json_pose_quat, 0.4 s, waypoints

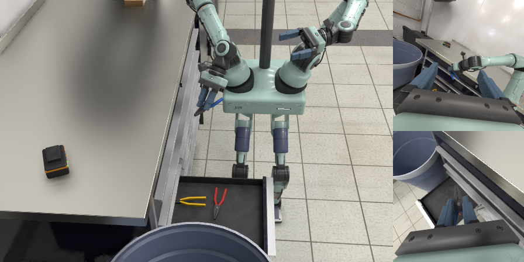R 351 -241 454, 54 -36 -76, -54 -84 1, 23. L 248 65 653, 38 -92 -7, -89 -38 26, 94. Camera 1759 -80 1489, -77 -11 -63, -10 99 -4
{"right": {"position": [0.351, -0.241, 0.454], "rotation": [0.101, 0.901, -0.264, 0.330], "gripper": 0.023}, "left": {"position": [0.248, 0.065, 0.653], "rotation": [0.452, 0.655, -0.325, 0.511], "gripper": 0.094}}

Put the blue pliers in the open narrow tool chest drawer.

{"right": {"position": [0.409, -0.178, 0.316], "rotation": [0.111, 0.896, -0.294, 0.314], "gripper": 0.000}}
